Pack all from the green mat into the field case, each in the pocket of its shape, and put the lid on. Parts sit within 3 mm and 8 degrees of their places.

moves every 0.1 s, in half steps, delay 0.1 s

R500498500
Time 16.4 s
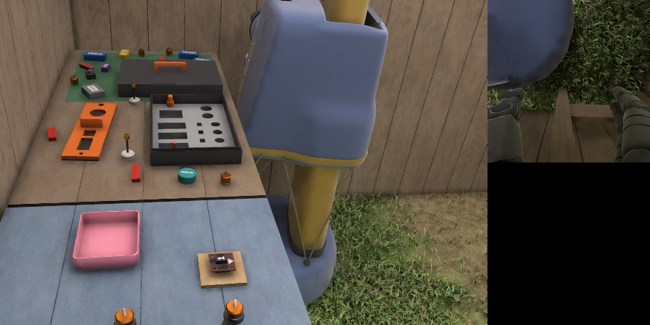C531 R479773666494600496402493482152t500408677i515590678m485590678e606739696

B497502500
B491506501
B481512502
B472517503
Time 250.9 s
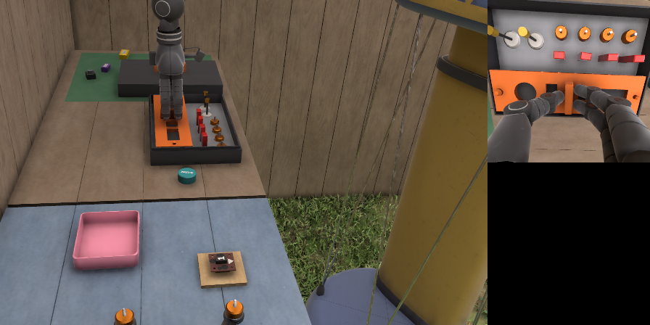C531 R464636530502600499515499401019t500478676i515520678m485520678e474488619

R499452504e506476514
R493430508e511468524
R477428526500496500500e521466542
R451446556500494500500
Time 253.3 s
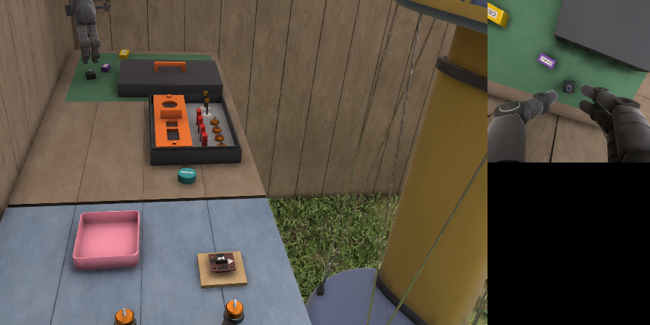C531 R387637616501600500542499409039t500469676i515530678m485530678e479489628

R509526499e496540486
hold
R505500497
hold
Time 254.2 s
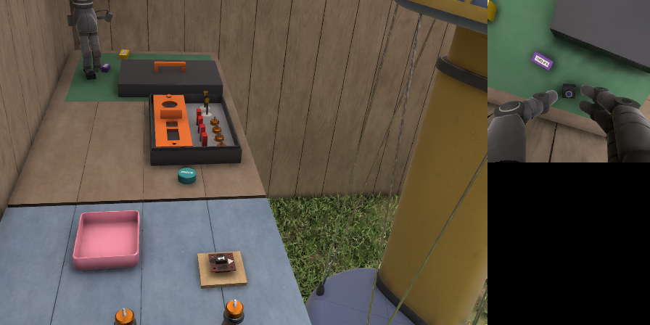C531 R388641616500600500542500409039t500469676i515530678m485530678e480492628

hold
hold
R504508499
R504520499
R505526497
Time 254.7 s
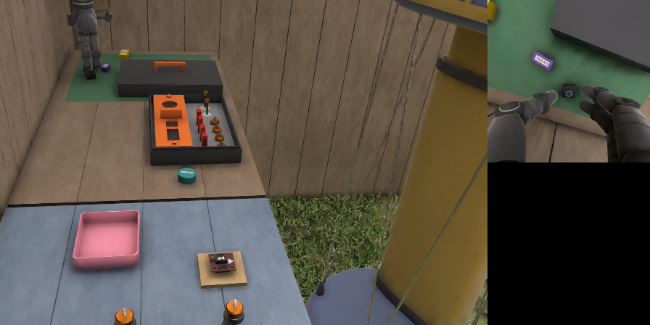C531 R388643616500600500542500409039t500469676i515530678m485530678e479494626

R504524499
R504512499
R502500499
hold
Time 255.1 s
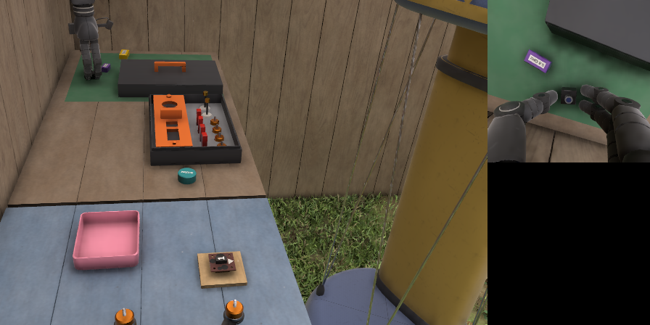C531 R388647616500600500542500409039t500469676i515530678m485530678e479496625

hold
Rt500503500i500496500m500496500
Rt500504500i500495500m500495500
Ri500495500
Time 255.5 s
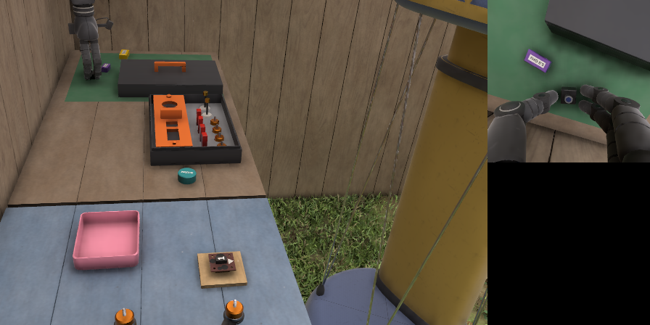C531 R388647616500600500542500409034t500471676i515528678m485528678e479496625

Rt500504500i500495500m500495500
Rt500504500i500495500m500495500
Rt500504501i500495500m500495500
Rt500500501i500495500m500495500
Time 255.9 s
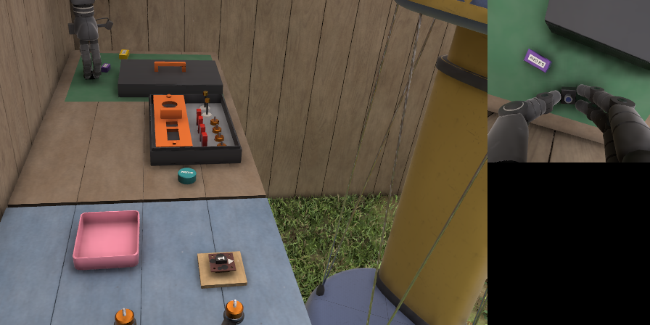C531 R388647616500600500542500409026t500475677i515523678m485523678e479496625

Rt500501499i500498499m500499499
Rt500505498i500497499m500498499
Rt500509497i500496498m500496498
R504494499i500495498
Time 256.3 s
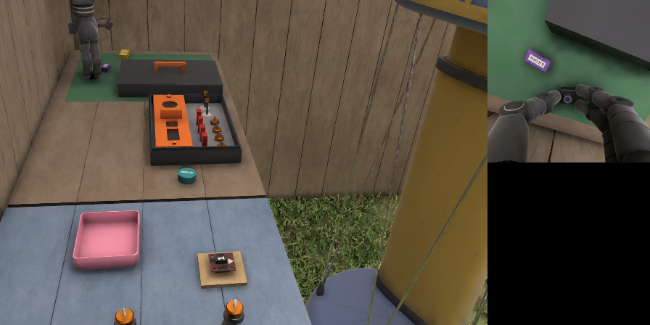C531 R388647616500600500542500409024t500475676i515522678m485522678e479496625

R504480499i500494498m500494499
R505460497
R509436490499496502500
R517418480500492500500m500494498
